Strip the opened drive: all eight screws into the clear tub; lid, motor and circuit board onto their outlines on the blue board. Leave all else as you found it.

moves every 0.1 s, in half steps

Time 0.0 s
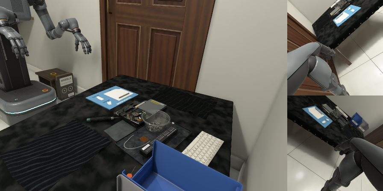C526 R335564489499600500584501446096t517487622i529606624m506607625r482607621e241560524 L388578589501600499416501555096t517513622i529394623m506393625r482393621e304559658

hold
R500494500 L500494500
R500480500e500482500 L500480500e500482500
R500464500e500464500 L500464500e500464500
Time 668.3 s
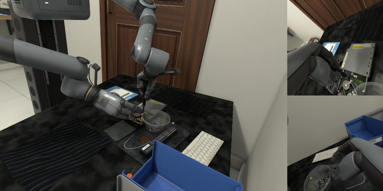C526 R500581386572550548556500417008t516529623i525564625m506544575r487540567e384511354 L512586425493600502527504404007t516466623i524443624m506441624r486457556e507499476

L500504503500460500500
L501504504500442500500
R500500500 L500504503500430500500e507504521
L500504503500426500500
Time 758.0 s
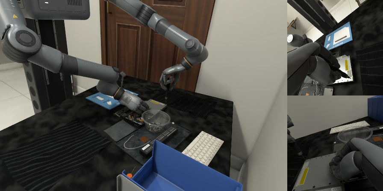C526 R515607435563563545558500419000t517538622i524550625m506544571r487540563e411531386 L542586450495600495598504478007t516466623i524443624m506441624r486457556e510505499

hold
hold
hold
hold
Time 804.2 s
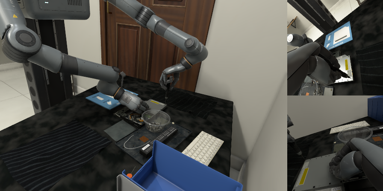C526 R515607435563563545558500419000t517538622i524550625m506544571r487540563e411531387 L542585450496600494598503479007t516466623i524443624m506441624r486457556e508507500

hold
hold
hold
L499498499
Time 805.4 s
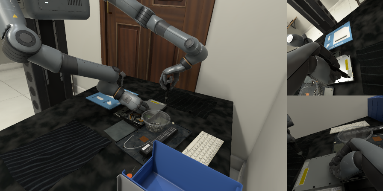C526 R515607435563563545558500419000t517538622i524550625m506544571r487540563e411531387 L542586450496600494598503478007t516466623i524443624m506441624r486457556e508507500

L500500500
hold
hold
hold
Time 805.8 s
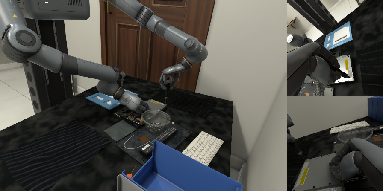C526 R515607435563563545558500419000t517538622i524550625m506544571r487540563e411531387 L542586450496600494598503478007t516466623i524443624m506441624r486457556e508507500

hold
hold
hold
L500502500499480501500e503498517
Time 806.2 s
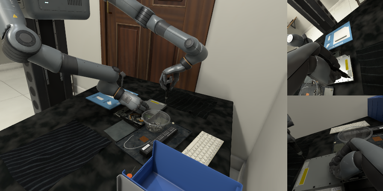C526 R515607435563563545558500419000t517538622i524550625m506544571r487540563e411531387 L542586450496600494598503480007t516466623i524443624m506441624r486457556e508507500

L500502503499456501500
L497502503500428500500
L496500501500406500500
L494500500500396500500
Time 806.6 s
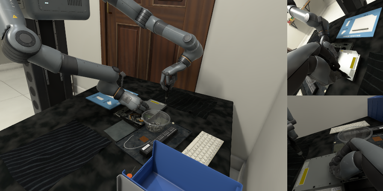C526 R515607435563563545558500419000t517538622i524550625m506544571r487540563e411531386 L541586450500600493593503537007t516466623i524443624m506441624r486457556e507509514

L496502499500394500500e464504611
L496500496500392500500
L494500494499394499500i499518492
L496500493499400499500
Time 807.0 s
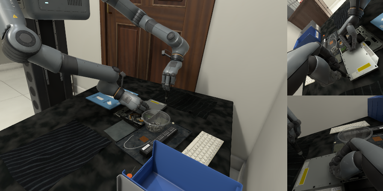C526 R515607435563563545558500419000t517538622i524550625m506544571r487540563e411531386 L540585449505600496538502592007t516466623i524443624m506441624r486457556e499510536

L499500493499408499500e460502558
L500502494499414499500
L501500496499416499500e441544526
L503500497499412499500
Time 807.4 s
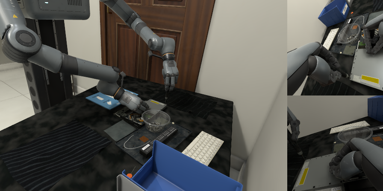C526 R515607435563563545558500419000t517538622i524550625m506544571r487540563e411531386 L540585448507600499475503597007t516466623i524443624m506441624r486457556e489513545

L503500500500410497500
L501500499501404496500
L501502496501396496500
L501502493501394499500
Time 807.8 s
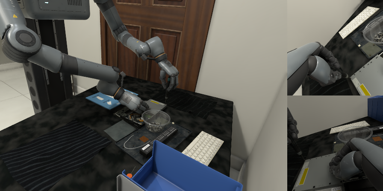C526 R514607435563563545558500419000t517538622i524550625m506544571r487540563e411531387 L541584448506600504416503554007t516466623i524443624m506441624r486457556e470533537

L503502494501390499500
L504502496503392497500
L503502497503392497500
L500502497503392500500e520504397
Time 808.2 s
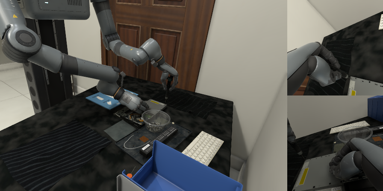C526 R514607435563563545558500419000t517538622i524550625m506544571r487540563e411531387 L542584447501600506403503477007t516466623i524443624m506441624r486457556e461543512

Ri500502500 L501502499503392500500e549488410
L504498501504402499500
L504492501503426500500
L503488500501476501500
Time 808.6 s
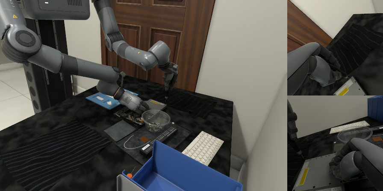C526 R514607435563563545558500419000t517538622i524550625m506544571r487540563e411531386 L543583447497600506434503425007t516466623i524443624m506441624r486457556e468540494

L500492500501546501500e499506550
L499498504503592503500e487512599
L497500503501608504500
L497500497499612504500
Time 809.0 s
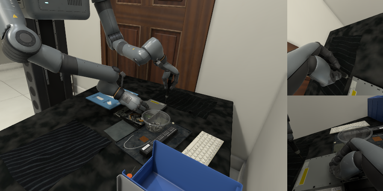C526 R514607435563563545558500419000t517538622i524550625m506544571r487540563e411531386 L542583448500600509402502481007t516466623i524443624m506441624r486457556e466542510

L497500497499612504500
L497500497497612503500e524462613
L497498500497614503500
L497498503497610503500
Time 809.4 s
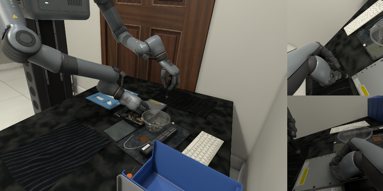C526 R514607435563563545558500419000t517538622i524550625m506544571r487540563e411531386 L542583448505600507420500560007t516466623i524443624m506441624r486457556e471534534

L501500504496606504500e573410577
L503498503494600503500
L503496500494592503500
L500496497497590503500
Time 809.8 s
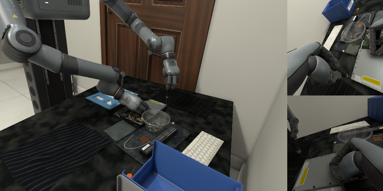C526 R515607435563563545558500419000t517538622i524550625m506544571r487540563e411531386 L541584448506600501481500598007t516466623i524443624m506441624r486457556e488514545

L500496497497586503500
L499498499496586504500
L500498500496592504500
L501498504496602504500
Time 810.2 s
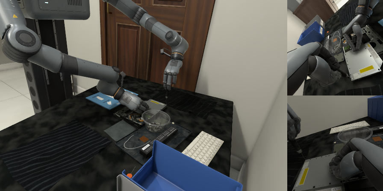C526 R514607435563563545558500419000t517538622i524550625m506544571r487540563e411531387 L541584449503600496546502589007t516466623i524443624m506441624r486457556e500507537

L503500506496610504500
L503500503497612503500
L504498501496612501500
L504498501497612500500e530482387
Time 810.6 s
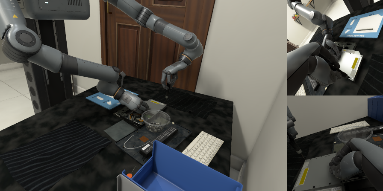C526 R515607435563563545558500419000t517538622i524550625m506544571r487540563e411531387 L542584450498600493596504526007t516466623i524443624m506441624r486457556e507508516

L503500500497602500500
L503502500499572499500
L500504500501542499500
L500504503501520499500
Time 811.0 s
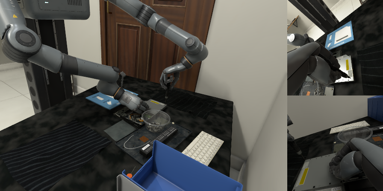C526 R515607435563563545558500419000t517538622i524550625m506544571r487540563e411531387 L542585450495600494598503480007t516466623i524443624m506441624r486457556e509505501

L501504501
L501504501
L500502500
L499500499
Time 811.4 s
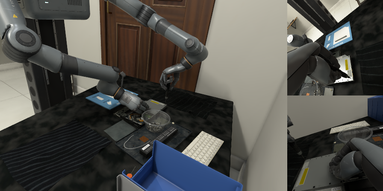C526 R515607435563563545558500419000t517538622i524550625m506544571r487540563e411531387 L542585450496600494598503478007t516466623i524443624m506441624r486457556e509506500

Ri500503500
hold
hold
hold
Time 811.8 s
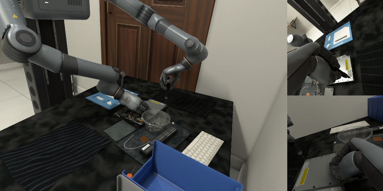C526 R515607435563563545558500419000t517538622i524550625m506544571r487540563e411531387 L542585450496600494598503479007t516466623i524443624m506441624r486457556e509506500

hold
hold
hold
hold
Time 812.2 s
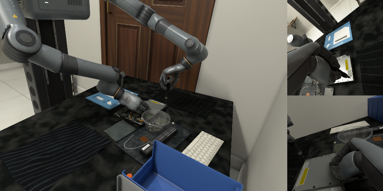C526 R515607435563563545558500419000t517538622i524550625m506544571r487540563e411531387 L542585450496600494598503479007t516466623i524443624m506441624r486457556e509506500

L501498499
L500496500
L500498500
L500504500
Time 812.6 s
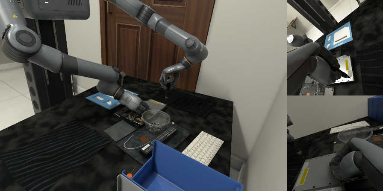C526 R515607435563563545558500419000t517538622i524550625m506544571r487540563e411531387 L542585450496600494598503479007t516466623i524443624m506441624r486457556e509506501

Ri500502500
hold
hold
hold
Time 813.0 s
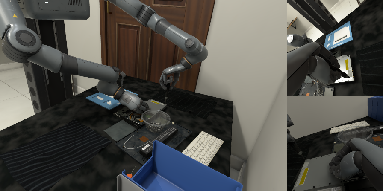C526 R515607435563563545558500419000t517538622i524550625m506544571r487540563e411531387 L542585450496600494598503478007t516466623i524443624m506441624r486457556e509506500

hold
hold
hold
L501498501
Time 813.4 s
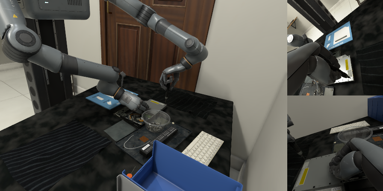C526 R515607435563563545558500419000t517538622i524550625m506544571r487540563e411531387 L542585450496600494598503479007t516466623i524443624m506441624r486457556e509506500

L501496501
L501498501
L500504500
hold
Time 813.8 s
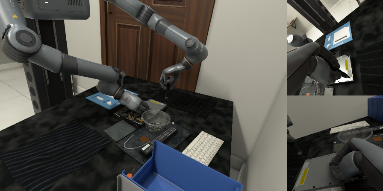C526 R515607435563563545558500419000t517538622i524550625m506544571r487540563e411531387 L542585450496600494598503479007t516466623i524443624m506441624r486457556e509506500

hold
hold
hold
hold
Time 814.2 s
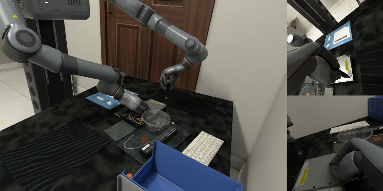C526 R515607435563563545558500419000t517538622i524550625m506544571r487540563e411531387 L542585450496600494598503479007t516466623i524443624m506441624r486457556e509506500

hold
hold
hold
hold
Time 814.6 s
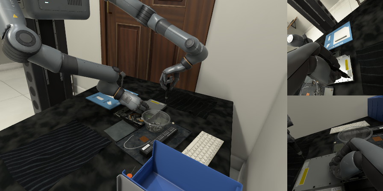C526 R515607435563563545558500419000t517538622i524550625m506544571r487540563e411531387 L542585450496600494598503479007t516466623i524443624m506441624r486457556e509506500

L500502500500480500500
L497502500501458501500
L496502501500428500500e498504568
L496500499500404500500
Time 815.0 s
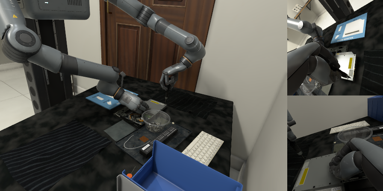C526 R514607435563563545558500419000t517538622i524550625m506544571r487540563e411531387 L541586450499600493598503519007t516466623i524443624m506441624r486457556e509506508

L496500501500394500500
L494500500500388500500
L494500494500390500500
L496500493499392499500
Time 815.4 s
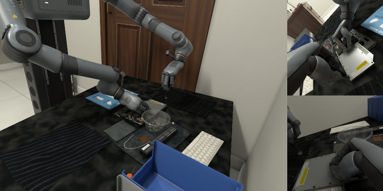C526 R515607435563563545558500419000t517538622i524550625m506544571r487540563e411531387 L541586449504600495553502585007t516466623i524443624m506441624r486457556e502507532

L496500493499402499500
L494500492499412499500e461502557
L499500493499416499500e454524541
L503500497499420499500e442548527
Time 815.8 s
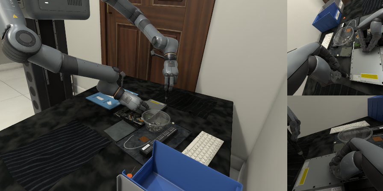C526 R515607435563563545558500419000t517538622i524550625m506544571r487540563e411531386 L540585448506600498489502599007t516466623i524443624m506441624r486457556e494508545

L504500499499418499500
L504500501500412497500
L503500500500404497500e399606460
L500502497500396497500
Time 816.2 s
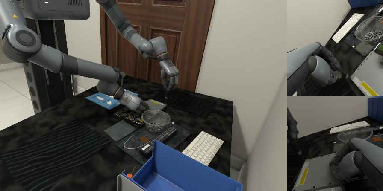C526 R515607435563563545558500419000t517538622i524550625m506544571r487540563e411531386 L541585448506600502429503571007t516466623i524443624m506441624r486457556e476526543

L500502494503390497500
L501500493503388497500
L503498494503390497500e468546384
L501500496503390497500
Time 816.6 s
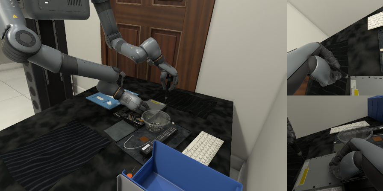C526 R514607435563563545558500419000t517538622i524550625m506544571r487540563e411531386 L541584448502600506400503496007t516466623i524443624m506441624r486457556e463541520

L503500497503390497500e509510385
L503500497503390500500e543490402
L504494499503404500500e547480415
L506488500503430500500
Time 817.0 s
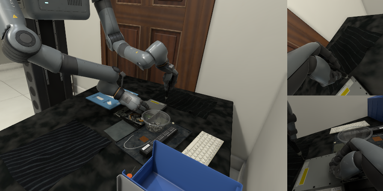C526 R515607435563563545558500419000t517538622i524550625m506544571r487540563e411531386 L542584448498600506429503429007t516466623i524443624m506441624r486457556e468541499

L503488500503482500500
L500494500503552503500
L500498503501596504500
L500498500500612506500
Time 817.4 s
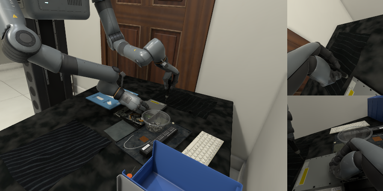C526 R514607435563563545558500419000t517538622i524550625m506544571r487540563e411531387 L543583448499600509407502463007t516466623i524443624m506441624r486457556e468541506

L499500496499614507500
Ri500502500 L499500496499614507500
L497498497497616506500e528456611
L497498500493614504500
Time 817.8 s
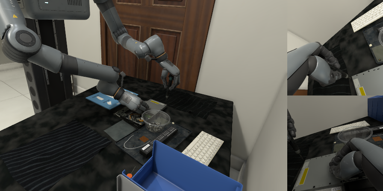C526 R515607435563563545558500419000t517538622i524550625m506544571r487540563e411531387 L542583447502600509407498536007t516466623i524443624m506441624r486457556e471536529

L500500503493608504500
L503498506494602503500
L504496504494596503500
L501496499494592506500
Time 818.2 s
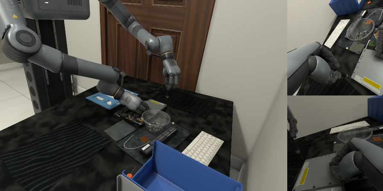C526 R515607435563563545558500419000t517538622i524550625m506544571r487540563e411531387 L542584448504600503466498594007t517466623i524443624m506441624r486457556e485519544

L499496493494592506500
L497498494496590504500
L497498497494590503500
L499498501494596506500
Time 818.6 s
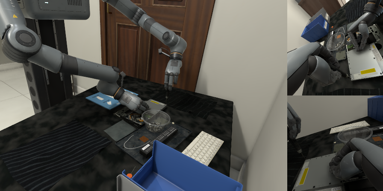C526 R514607435563563545558500419000t517538622i524550625m506544571r487540563e411531387 L541584448503600499533500594007t517466623i524443624m506441624r486457556e498508538

L503498506494604506500
L504498507494610506500
L504498504493612504500
L503498503494614503500e536484384
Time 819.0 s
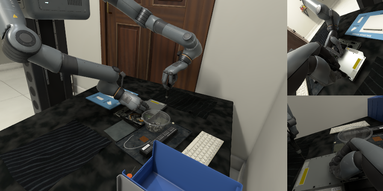C526 R515607435563563545558500419000t517538622i524550625m506544571r487540563e411531387 L542584450497600495591505541007t517466623i524443624m506441624r486457556e506509518

L501500501494612500500
L501500501496596499500
L499502501497562497500
L499504501500534497500
